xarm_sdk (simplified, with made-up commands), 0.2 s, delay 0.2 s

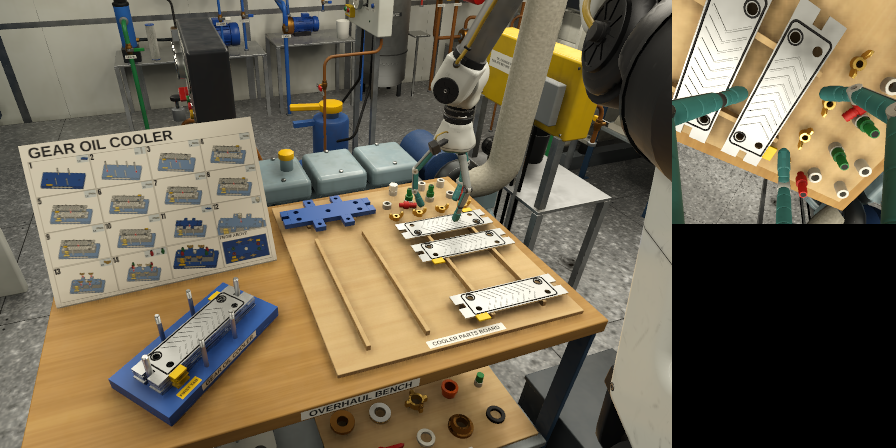R 104 -722 915, 0 0 -100, 42 -91 0, 86, tips 0 -50 199, 43 25 199, -43 25 200. Base. Camera 244 213 1483, 9 -82 -56, -99 -12 1
arm.set_servo_cartesian([103.9, -722.4, 915.5, 179.8, -0.1, 25.1])
arm.set_gripper_position(418)
arm.move_thumb(0.0, -49.8, 199.4)
arm.move_index(42.7, 24.5, 199.4)
arm.move_middle(-42.7, 24.5, 199.7)
base.move(0.0, 0.0, 0.0)

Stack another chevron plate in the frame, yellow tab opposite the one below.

arm.set_servo_cartesian([105.4, -721.7, 910.6, 179.8, -0.1, 25.1])
arm.set_gripper_position(419)
arm.move_thumb(0.0, -49.6, 199.4)
arm.move_index(43.0, 24.6, 199.5)
arm.move_middle(-42.7, 25.3, 199.7)
base.move(0.0, 0.1, 0.0)
